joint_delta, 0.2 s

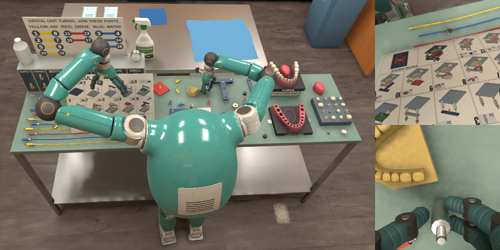R joints 80 58 -64 102 -97 89 -77, 477 -181 32, 0 0 -100, 74 -67 0, 16, tips 0 -17 145, 12 15 147, -12 16 146. L joints 117 105 -66 125 -53 108 122, 290 328 306, -1 0 -100, 35 94 0, 126, tips 0 75 145, 12 -74 147, -12 -74 147. Torso joints 462. Base. Camera -715 210 1387, 57 -15 -81, -17 -98 6

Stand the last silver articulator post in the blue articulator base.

R500500500500500500500493t500504500i500496499m500496500
